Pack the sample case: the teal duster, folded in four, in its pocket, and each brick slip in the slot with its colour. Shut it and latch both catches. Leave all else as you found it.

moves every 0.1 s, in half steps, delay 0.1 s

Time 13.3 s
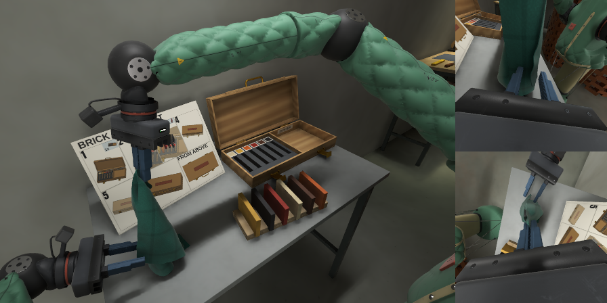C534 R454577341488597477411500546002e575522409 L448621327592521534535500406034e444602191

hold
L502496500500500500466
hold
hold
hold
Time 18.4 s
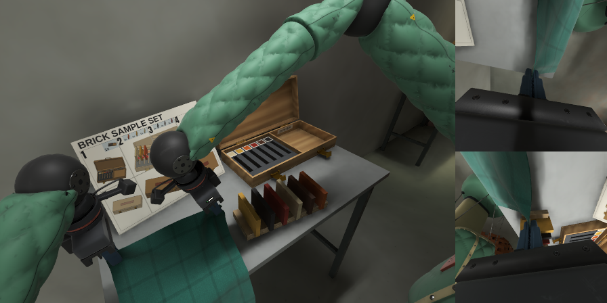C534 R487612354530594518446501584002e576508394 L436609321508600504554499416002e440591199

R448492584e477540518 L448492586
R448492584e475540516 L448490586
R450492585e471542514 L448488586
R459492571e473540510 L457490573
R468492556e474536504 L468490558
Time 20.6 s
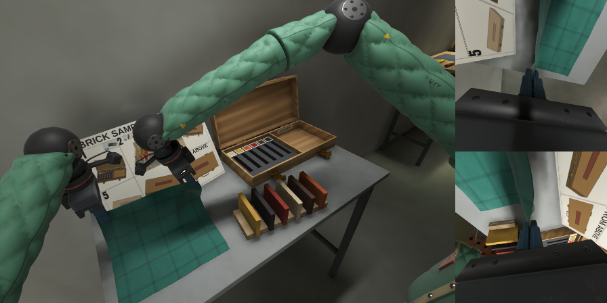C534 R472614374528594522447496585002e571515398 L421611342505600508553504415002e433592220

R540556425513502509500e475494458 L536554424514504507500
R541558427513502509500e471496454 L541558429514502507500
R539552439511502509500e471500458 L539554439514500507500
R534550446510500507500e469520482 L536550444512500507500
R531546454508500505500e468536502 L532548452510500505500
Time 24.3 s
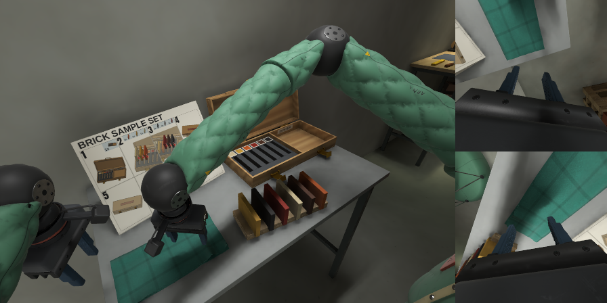C534 R472625337503599516401502510066e564530403 L425608312502600507499507400048e444592190

R480488495490466499500 L486470503496522504500
R480490493492466499500 L488470501496520504500
R480488493492466499500 L488470501496520502500
R481488491490466499500e486528501 L486470501498520502500e490492521
R480490493490464499500e484536503 L486470503498520502500
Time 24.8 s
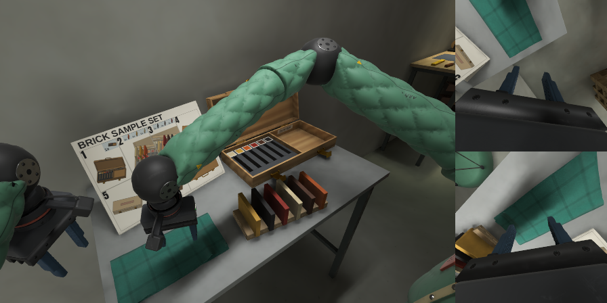C534 R466622336501600508402502479066e563537407 L421601313502600503480503402048e441591195

R480488493490464499500 L486470503496520502500
R482488493490466499500 L486472503496520504500
R486490495492474499500 L490476503498516504500
R490490495496480500500 L494480500498512502500
R496494496498488500500 L498486498
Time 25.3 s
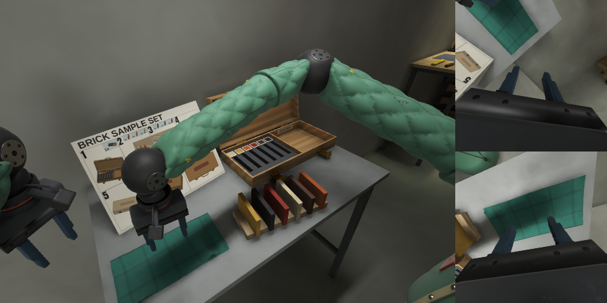C534 R460620334500600500412500452066e561543409 L417595313500600500464500407048e439589200

L502492500500502500500
L504496500
hold
hold
hold
R500514506
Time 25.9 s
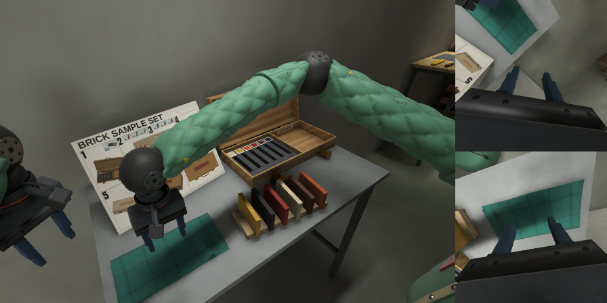C534 R460620334501600500414500449066e560545409 L417594313500600500462500407048e439589201

R495534514
R488558523500498502500
R486570527
R491568519500498500500e480548499
R495558512
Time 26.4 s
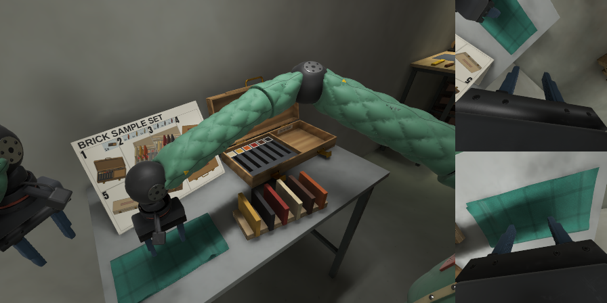C534 R457633339500600499415500448066e559551411 L416594313500600500462500407048e439589201

R500544504
R502536502
R502520500
hold
hold
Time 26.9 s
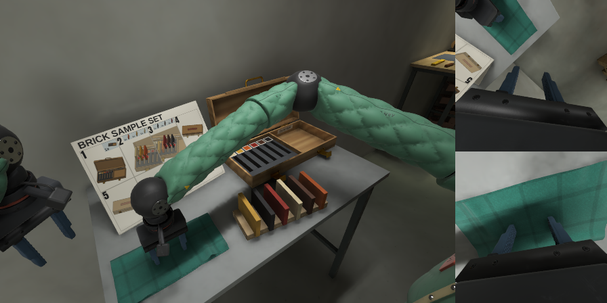C534 R456644340500600500415500448066e557557411 L417594313500600500462500407048e439589201

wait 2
R504498500
R504502500
R502506500
R502496500
hold
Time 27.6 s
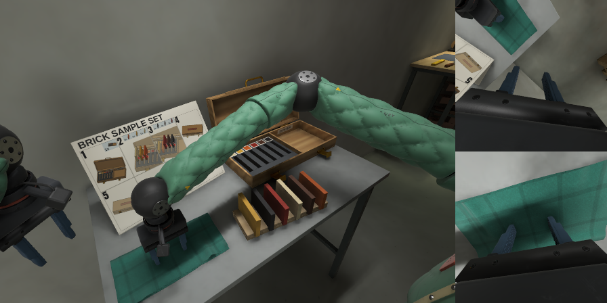C534 R456644340500600500415500448066e557558411 L417594313500600500462500407048e439589201

R502498500
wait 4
R502500500
R502502500500500500490
R502502500500500500490
R502502500500500500490
R502502500500500500490
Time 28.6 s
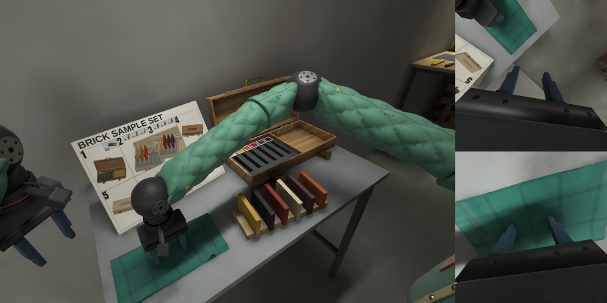C534 R456644340500600500415500448056e557558411 L417594313500600500462500407048e439589201

R504502500500500500490
R504502500500500500490
R502502500500500500490
R502502500500500500490
R502502500500500500490
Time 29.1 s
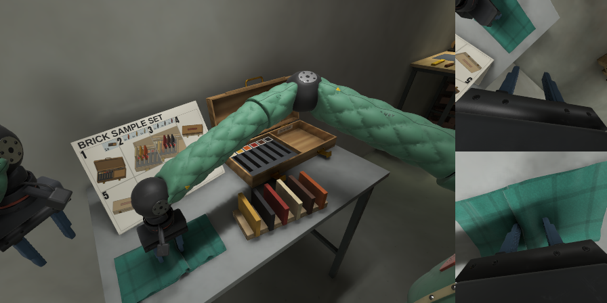C534 R456644340500600500415500447046e557558411 L417594313500600500462500407048e439589201

R502502500500500500490
R504502498500500500490
R504502500500500500490
R504502500500500500492
hold
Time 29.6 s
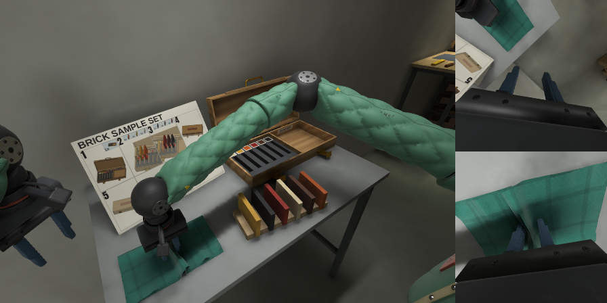C534 R456644340500600500415500447027e557558411 L416594313500600500462500407048e439589201

R502500498
R502494498
R502486498500500500490
R504486500500500500490
R504490500500500500495
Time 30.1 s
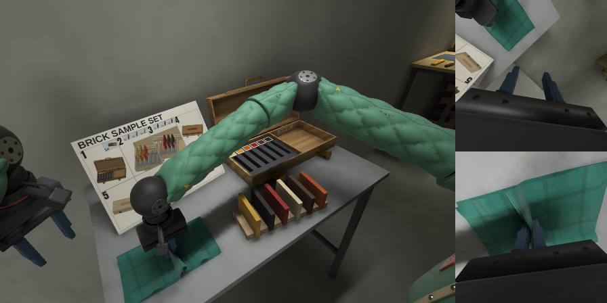C534 R456643340501600500415500447008e557558411 L416594313500600500462500407048e439589201

hold
hold
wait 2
R502498500500500502490
hold
hold
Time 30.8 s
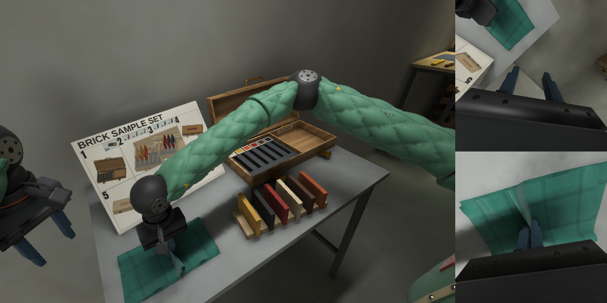C534 R456642340500600500415500447003e557557411 L416594313500600500462500407048e439589201

hold
hold
R502480498
R502462498
R504442500
R504434500
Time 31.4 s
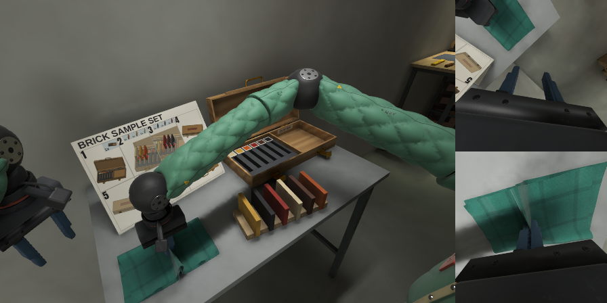C534 R456638340500600499415500447003e558554411 L416594313500600500462500407048e439589201

R504438498502500500500
R502454498
R502472498
hold
hold
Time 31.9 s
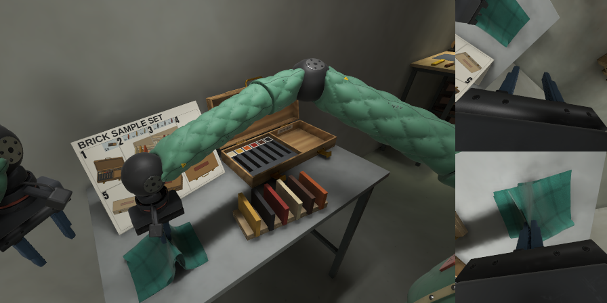C534 R456626339500600500415500447003e560549410 L416594313500600500462500407048e439589201

hold
hold
R506472502e495494492
R508444507e501482492
R513416509e510472497
R517400511500498500500e514466497
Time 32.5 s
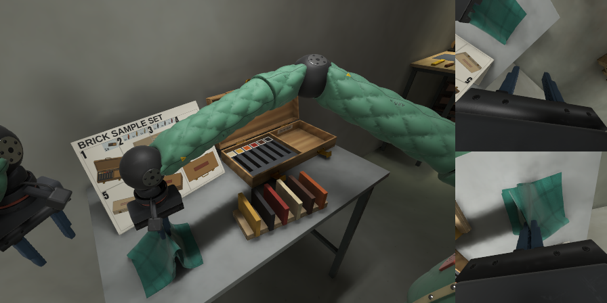C534 R457621340500600500415500447003e561546410 L416594313500600500462500407048e439589201

R519386515e516460495
R521388518e520462497
R530396526e526468506
R541404541e537470517
R556424556e550478534
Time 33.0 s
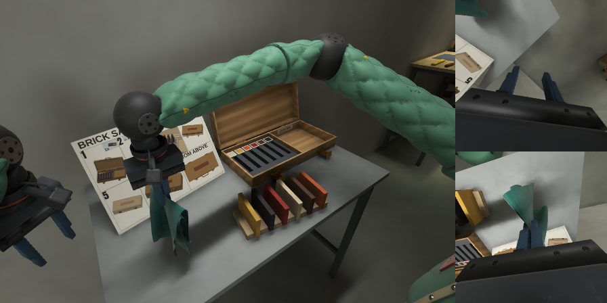C534 R462594345500600501415500447003e570534412 L416594313500600500462500407048e439589201

R567444569e557486544
R577466578500498498500e564498555
R578482580e568506557
R578494580e570514557
R580498582e574516556
